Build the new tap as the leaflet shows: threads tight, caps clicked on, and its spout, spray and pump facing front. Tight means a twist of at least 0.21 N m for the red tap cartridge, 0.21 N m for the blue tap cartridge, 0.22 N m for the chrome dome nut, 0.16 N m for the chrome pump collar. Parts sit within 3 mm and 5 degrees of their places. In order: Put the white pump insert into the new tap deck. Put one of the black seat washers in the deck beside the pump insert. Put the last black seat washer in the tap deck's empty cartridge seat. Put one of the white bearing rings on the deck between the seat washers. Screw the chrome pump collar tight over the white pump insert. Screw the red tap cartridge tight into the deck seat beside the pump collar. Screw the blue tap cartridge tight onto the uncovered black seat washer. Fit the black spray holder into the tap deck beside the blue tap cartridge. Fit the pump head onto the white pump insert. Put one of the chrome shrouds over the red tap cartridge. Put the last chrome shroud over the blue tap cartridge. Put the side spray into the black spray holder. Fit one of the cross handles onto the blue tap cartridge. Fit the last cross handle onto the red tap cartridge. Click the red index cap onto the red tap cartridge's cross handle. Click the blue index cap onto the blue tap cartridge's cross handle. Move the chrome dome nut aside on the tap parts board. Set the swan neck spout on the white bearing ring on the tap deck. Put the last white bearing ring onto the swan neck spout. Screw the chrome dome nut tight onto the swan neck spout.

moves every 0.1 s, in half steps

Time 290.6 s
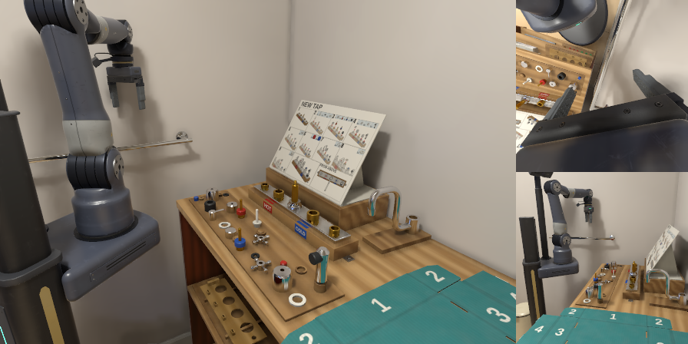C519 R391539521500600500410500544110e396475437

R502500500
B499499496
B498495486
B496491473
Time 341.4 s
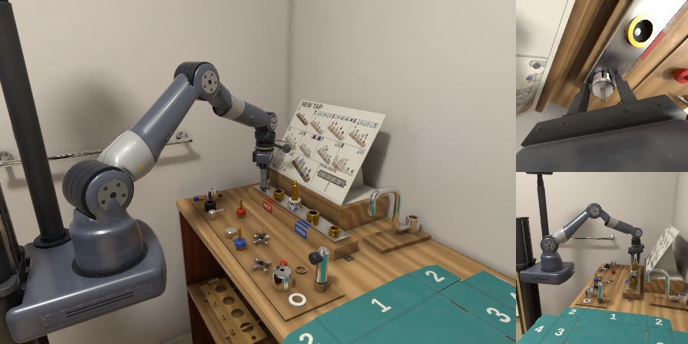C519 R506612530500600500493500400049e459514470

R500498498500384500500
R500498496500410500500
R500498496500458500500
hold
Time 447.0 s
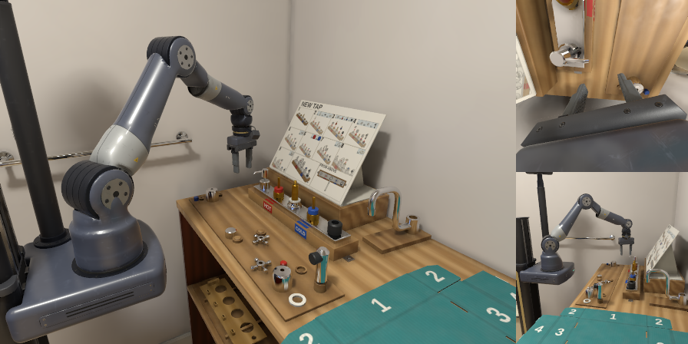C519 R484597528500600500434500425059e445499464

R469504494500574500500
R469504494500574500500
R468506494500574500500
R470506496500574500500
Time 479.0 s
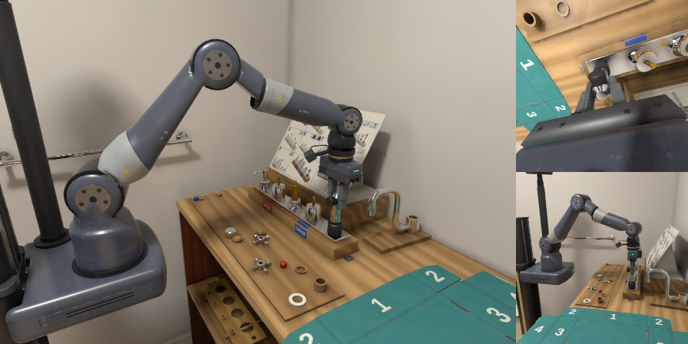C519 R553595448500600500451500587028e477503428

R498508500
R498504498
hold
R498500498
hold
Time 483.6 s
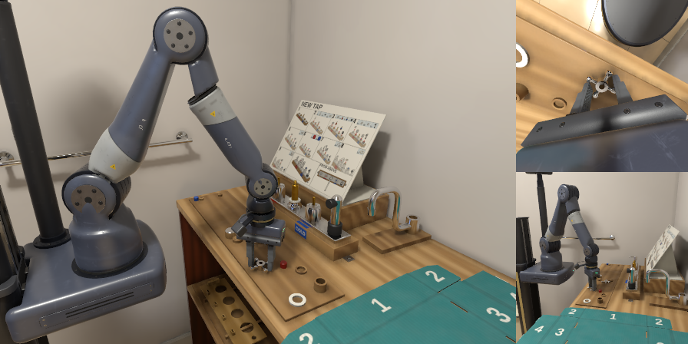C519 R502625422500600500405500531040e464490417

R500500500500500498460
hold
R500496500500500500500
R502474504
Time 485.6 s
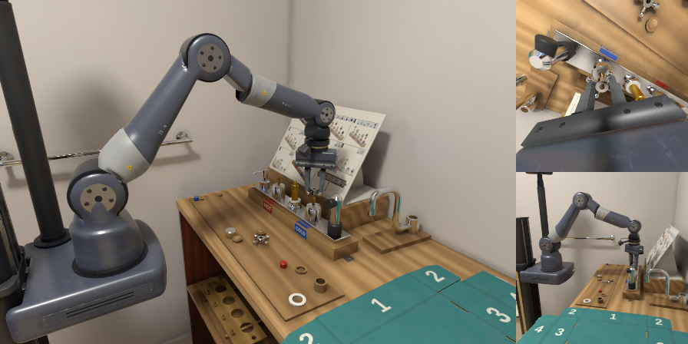C519 R541594468500600500404500526028e471499436

hold
R498500498
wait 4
R498496496
hold
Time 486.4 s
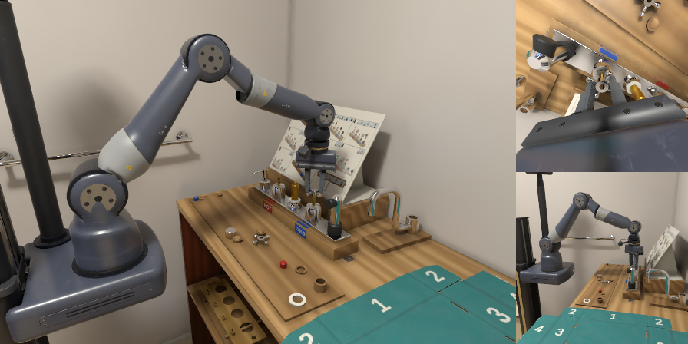C519 R541595468500600500404500526028e471500437

hold
hold
R498500498
R498502498
R498504498
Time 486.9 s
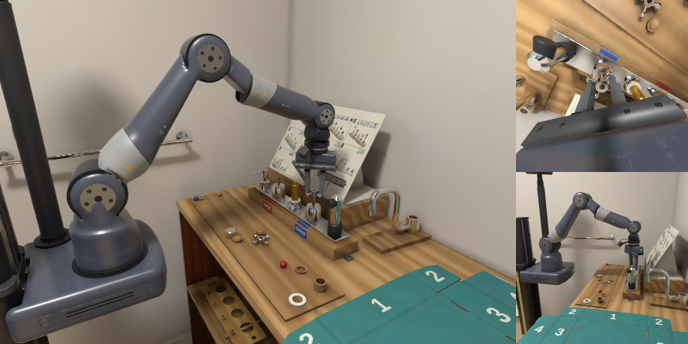C519 R541595468500600500404500526028e471500436

R498506498
R500508500
R500508500
R498508498
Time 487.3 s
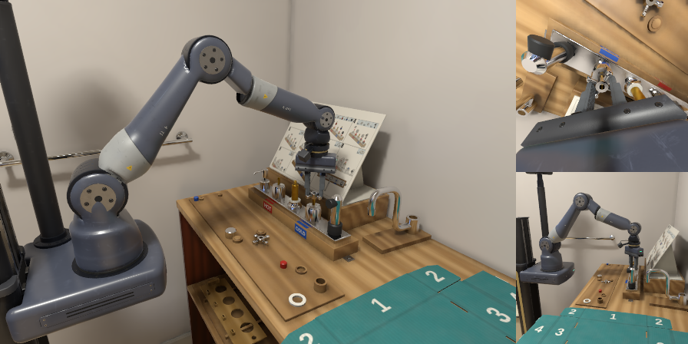C519 R541597468500600500404500526028e472500437

R498508498
R498508498
R498508498
R498508498
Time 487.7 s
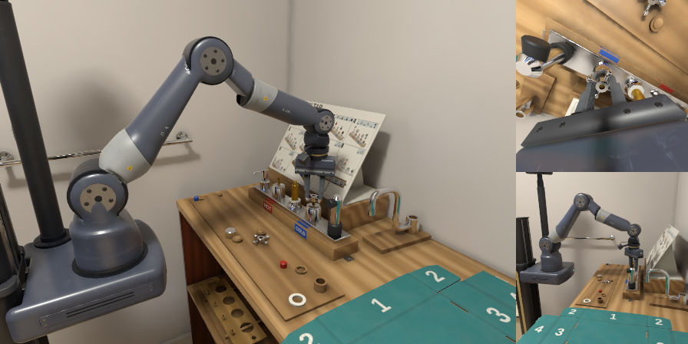C519 R541599468500600500404500526028e472501437

R500508498
R500508498
R498508498
R498508500
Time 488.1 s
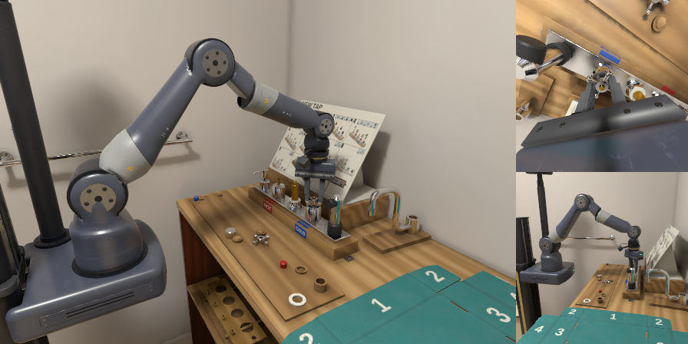C519 R541602468500600500404500526028e473502437

R498508500
R498506498
hold
hold
R498500498500500500518
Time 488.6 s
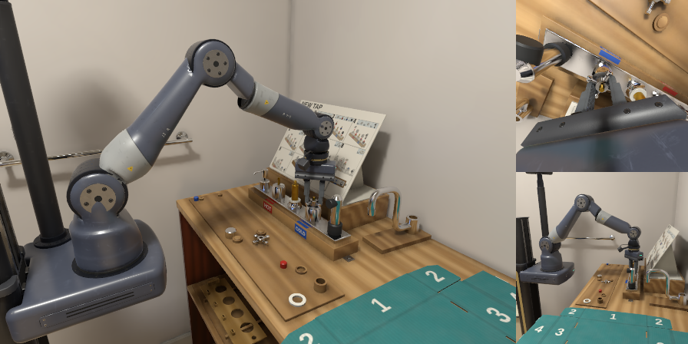C519 R541603468501600500404501526028e473502438

hold
hold
hold
hold
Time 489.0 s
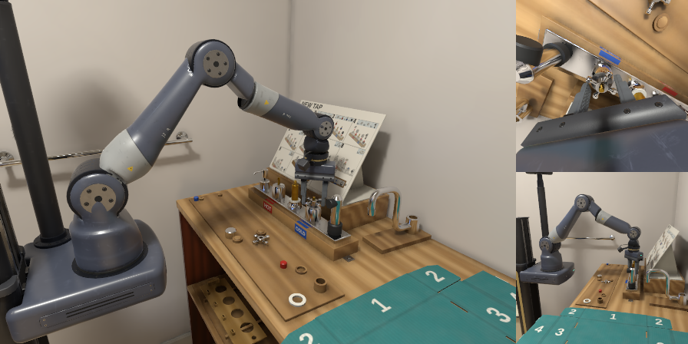C519 R541603468500600500404500526046e473502438

hold
R498484498
R494460496
R473448488500498500500
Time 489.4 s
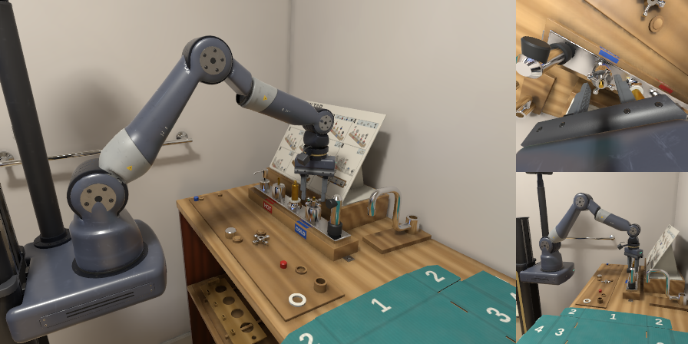C519 R540598468501600500403501526046e472501437

R442452474500494500500
R421474466500492500500
R413500462500490500500
R411524462500488502500
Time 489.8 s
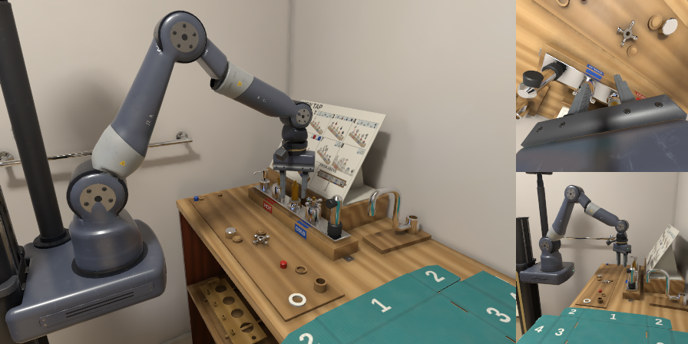C519 R523594461501600500402501520046e459490432

R413538462500488502500
R417548464500490500500
R425560467500490500500
R442566474500492500500
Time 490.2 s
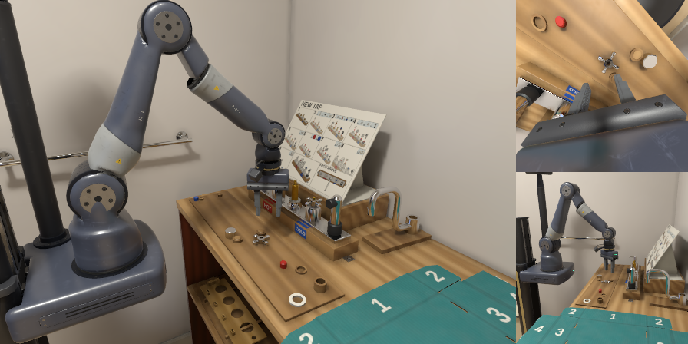C519 R506606453501600500401501512046e453485429

R463566483500496502500
R477560490
R492546497500500500500
R498530498
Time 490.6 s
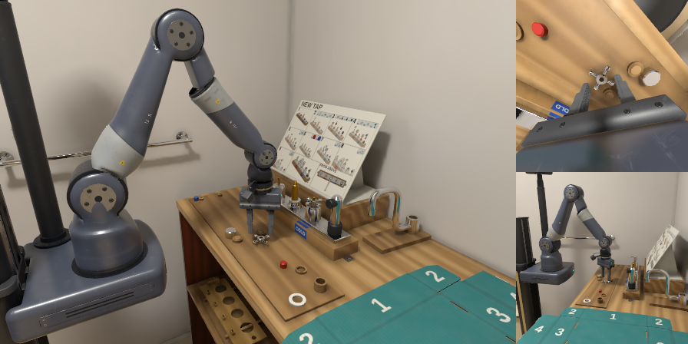C519 R502618452500600500401500510046e458489431

hold
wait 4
R500500500
hold
hold
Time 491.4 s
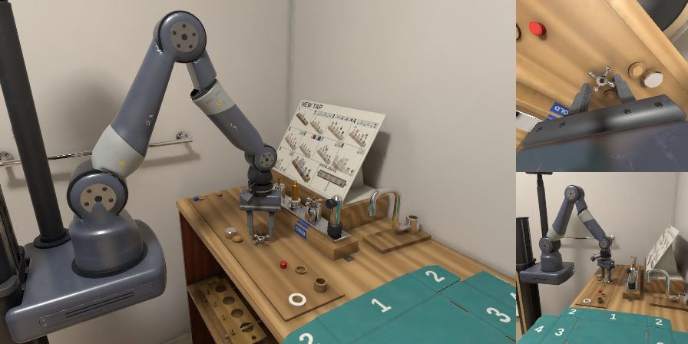C519 R502619452500600500401500510046e459490432

hold
R500514498
R500528498
R500526498
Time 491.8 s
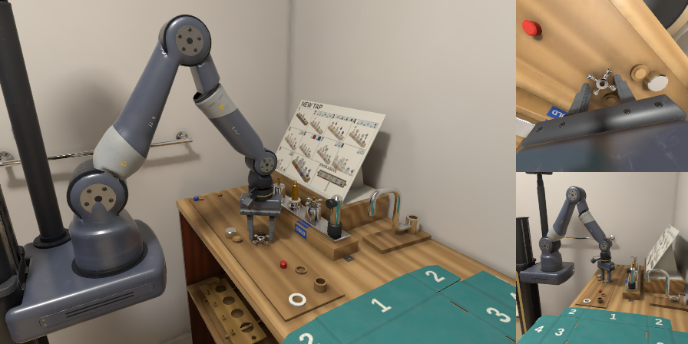C519 R502622452500600500401500510046e461491433

R500516500
R498508500
R498502498
hold
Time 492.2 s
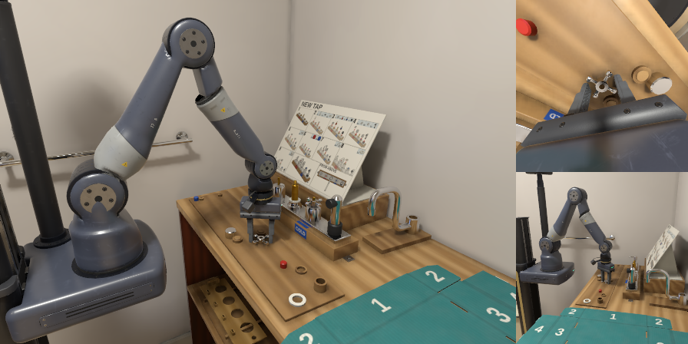C519 R502625452500600500401500510046e463493434

hold
R500498500500500500460
R500498500500500500460
R500500500500500500460
R498500498500500500464
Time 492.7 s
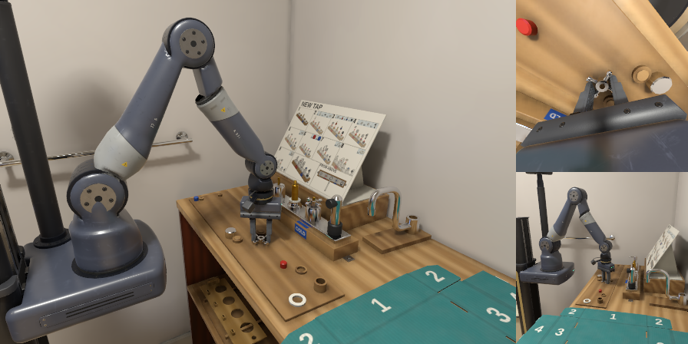C519 R502625452500600500401500510030e463493434

hold
hold
R500496500
R502474506
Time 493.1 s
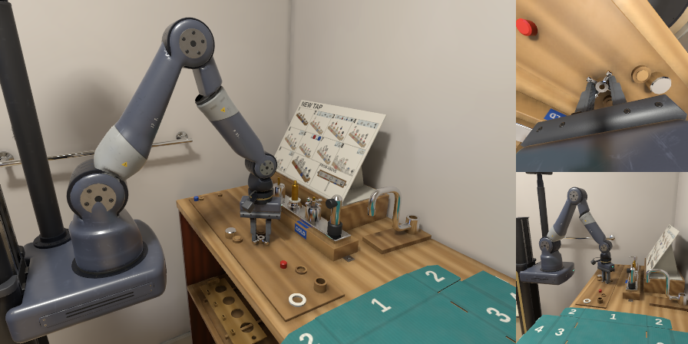C519 R502624452500600500401500510028e463492434

R505450516
R509438537500502500500
R515434563500506500500
R520438579500506500500
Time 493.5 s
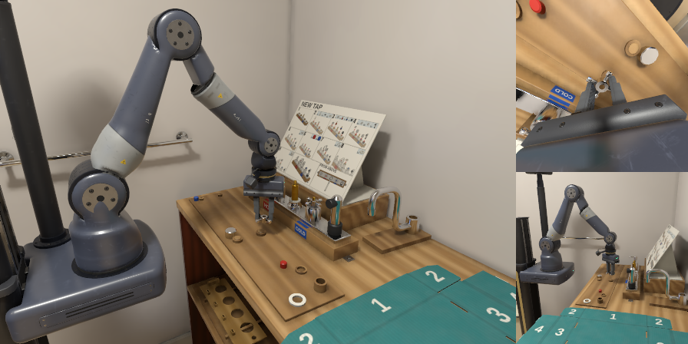C519 R505610462500600500401500513028e456488434

R522446583500508500500
R522450587502508500500
R522454587502508500500
R522454587500510500500
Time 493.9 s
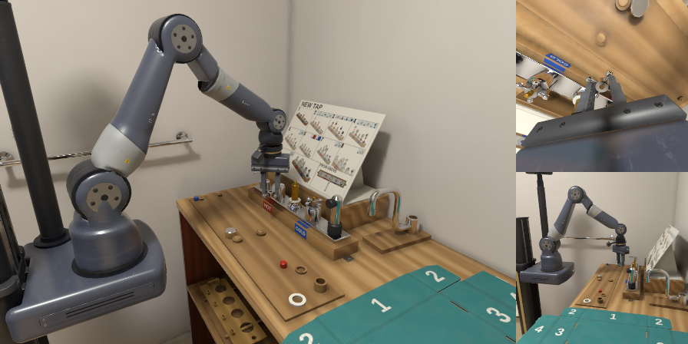C519 R510599482500600500402500519028e455490440

R523456589500510500500
R523460589502508500500
R522464585502506500500
R522476577
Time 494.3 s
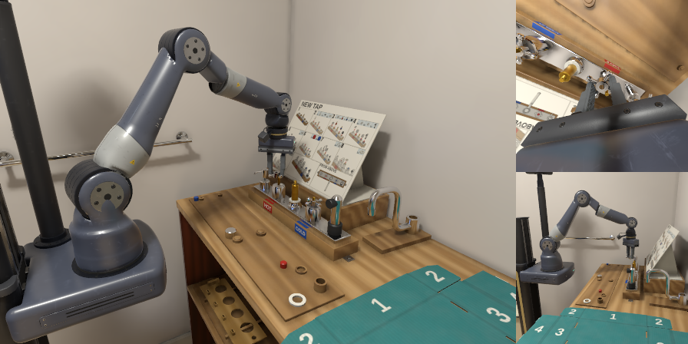C519 R515592499500600500403500525028e457495449

R517492565500504500500
R511512541
R505524518
R500518502
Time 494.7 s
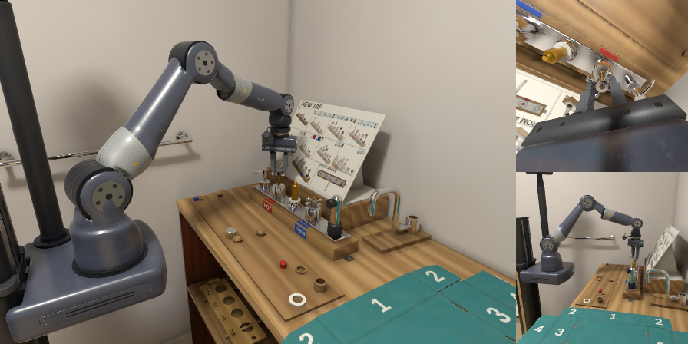C519 R518595510500600500404500526028e461502456

hold
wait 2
R500498498
hold
hold
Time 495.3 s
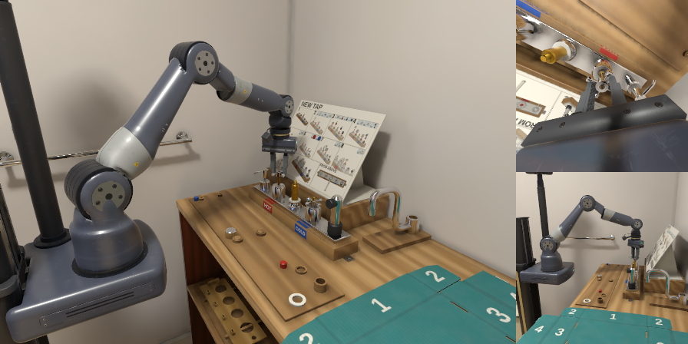C519 R518595510500600500404500526028e461502456

R498500496
R498504496
R498506496
R498508496
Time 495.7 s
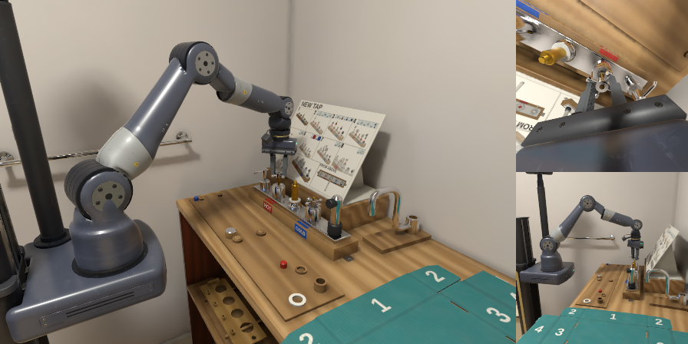C519 R517596509500600500404500526028e461502456

R500508498
R500508498
R500508498
R498508498
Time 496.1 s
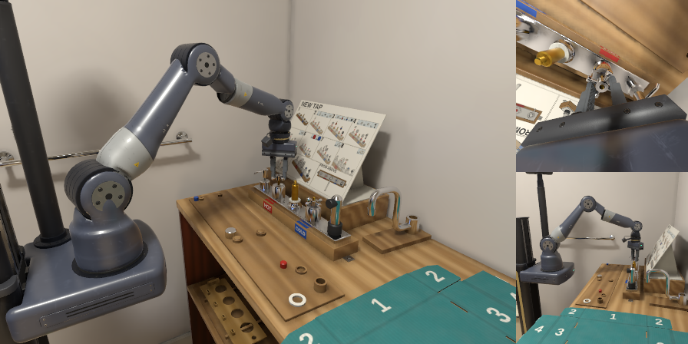C519 R518599509500600500404500526028e462503456

R498508498
R498508498
R500508498
R500506498
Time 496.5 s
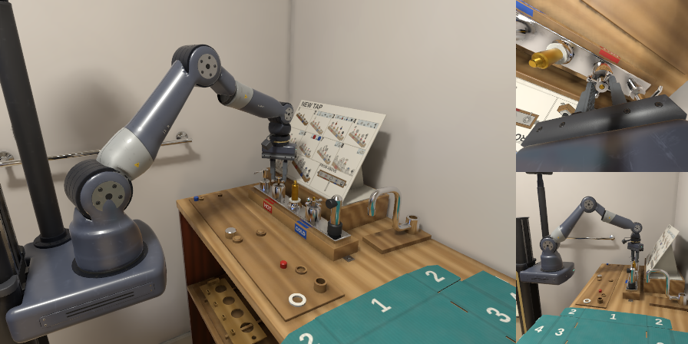C519 R517601509500600500404500526028e462504457

R500506498
R500508498
R500508498
R498506498
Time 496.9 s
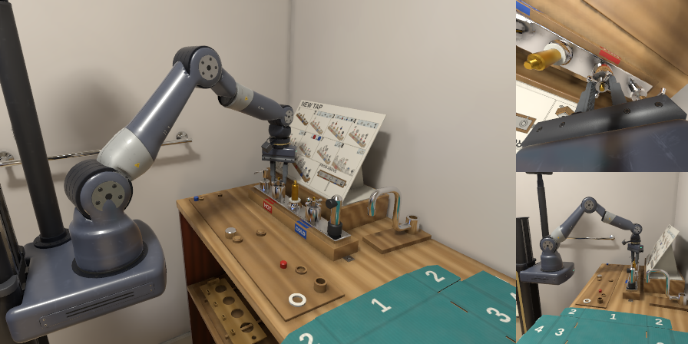C519 R517603509500600500404500526028e463505457

hold
hold
R500500498500500500510
hold
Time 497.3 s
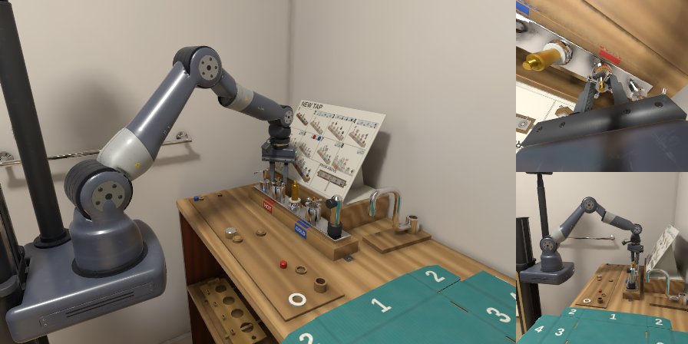C519 R518603509500600500404500526037e463505457

hold
hold
R498494496
R497472492
R499448480
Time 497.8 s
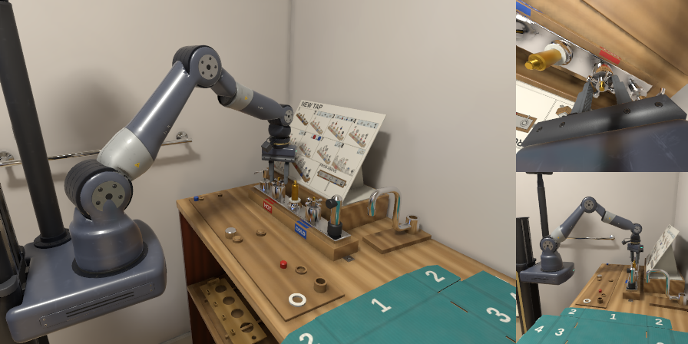C519 R517601509500600500404500526038e462504457

R498444450502508500500
R498460420500516500500
R499482402500520500500
R500504396500524500500
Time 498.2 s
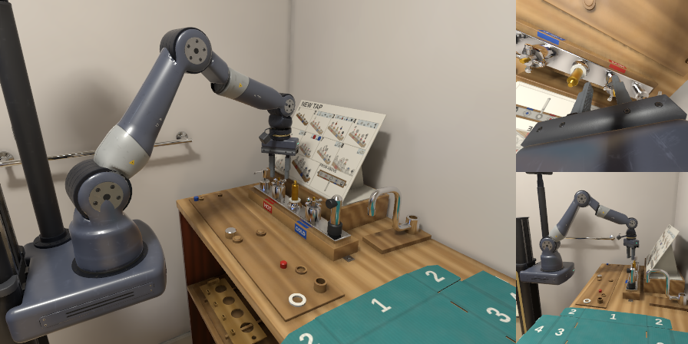C519 R517592494500600500407500536038e458494446

R498516394500528500500
R498522396500530500500
R498526396500532500500
R499526398498534500500
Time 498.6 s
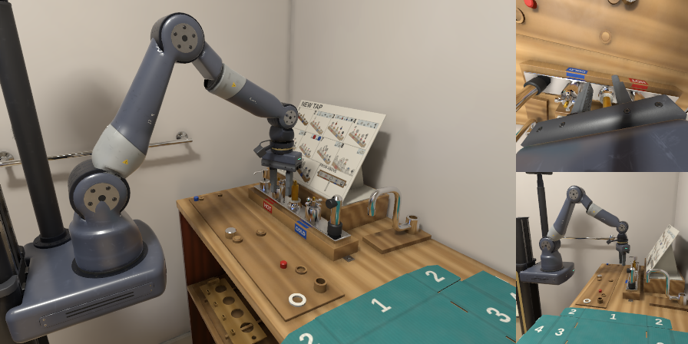C519 R517596474500600501416500554038e457489436

R499526398498532500500
R498528396500532500500
R499528398500532500500
R499528398500530500500
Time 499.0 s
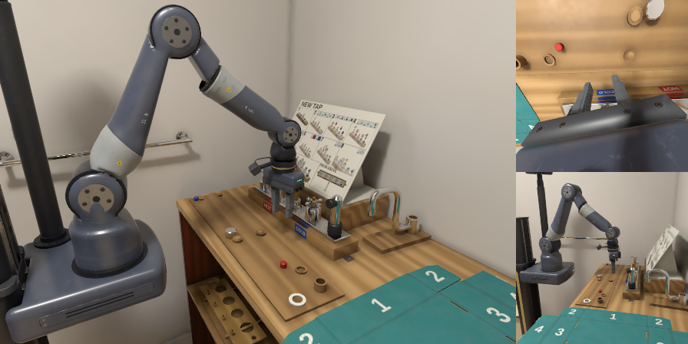C519 R517604448500600501434499575038e458487427

R499532402498526500500
R499536406498522500500
R498540420500518500500
R497542438500512500500
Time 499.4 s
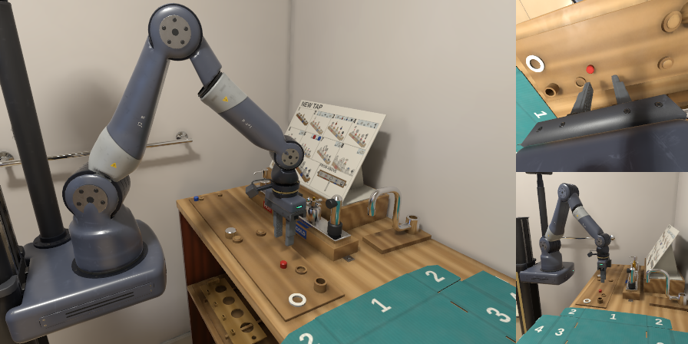C519 R517612428500600501448499585038e462489419

R499542464
R499536484
R500520494
R500504498
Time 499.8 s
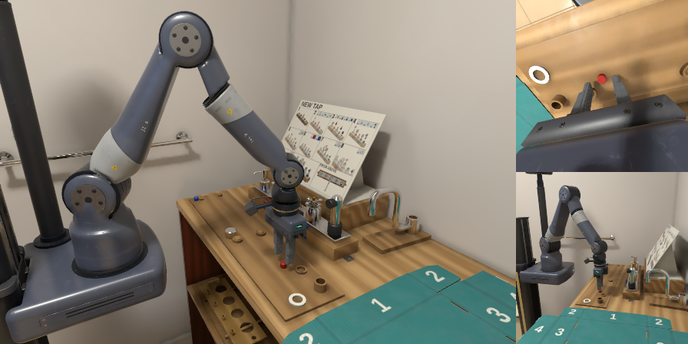C519 R517619423500600501450499586038e467492417

hold
hold
hold
R498514500500502500492
R498528500
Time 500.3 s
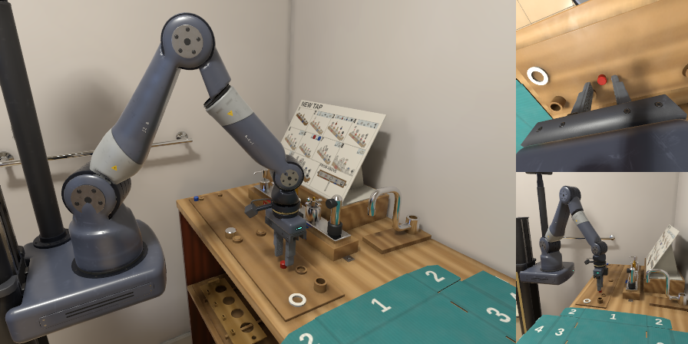C519 R516621423500600500451500587033e468492417

R498526500
R500518500
hold
hold
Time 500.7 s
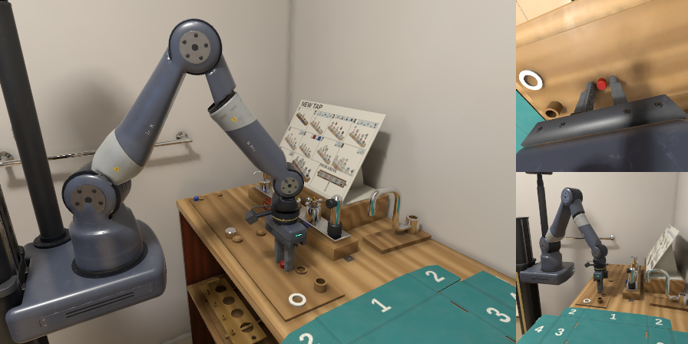C519 R516625423500600500451500587030e471495417

hold
hold
R498500500500500500470
hold
hold
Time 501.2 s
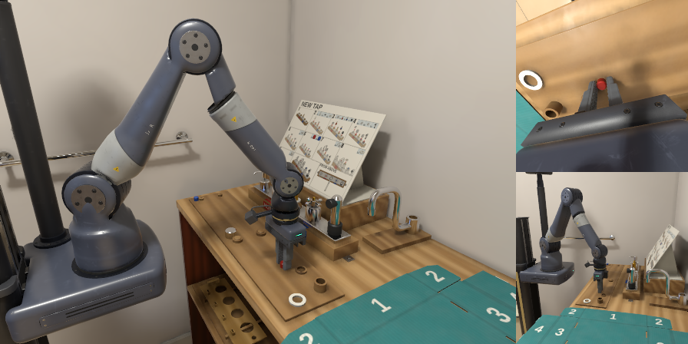C519 R516625423500600500451500587018e471495418

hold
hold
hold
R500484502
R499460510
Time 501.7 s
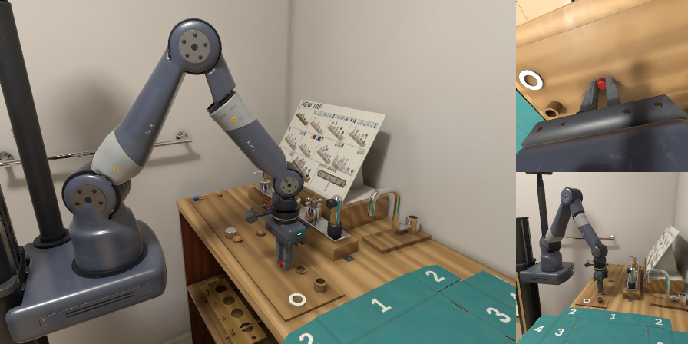C519 R516624423500600500451500587017e470494418

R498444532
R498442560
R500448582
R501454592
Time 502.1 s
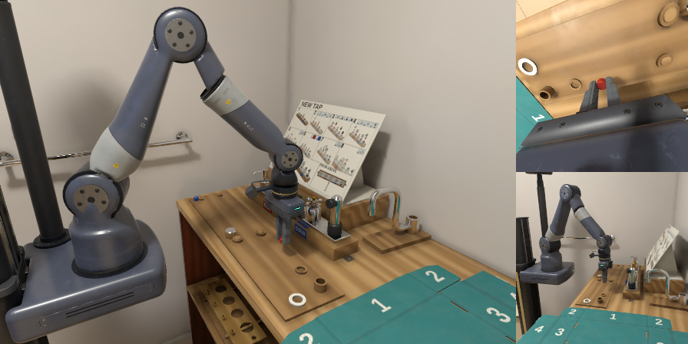C519 R517612436500600500450500587017e462489422

R501460596
R499464598
R499466598
R499466596
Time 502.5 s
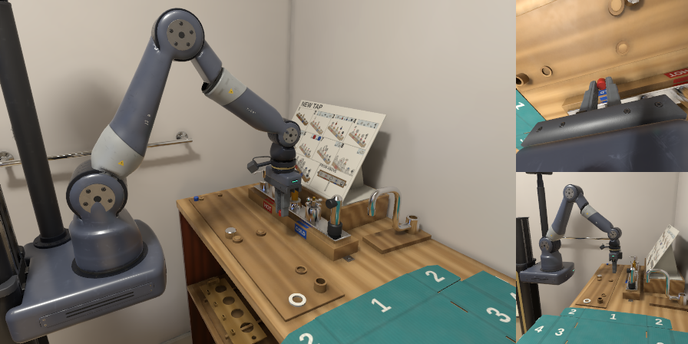C519 R517603457500600500451500587017e458489431

R501466598
R501464598
R501466596
R499466596
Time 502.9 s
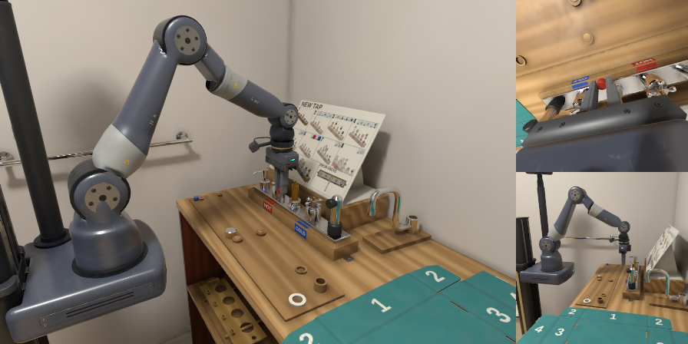C519 R517597477500600500451500587017e458491440

R499468598
R499474596
R501482592
R500494580
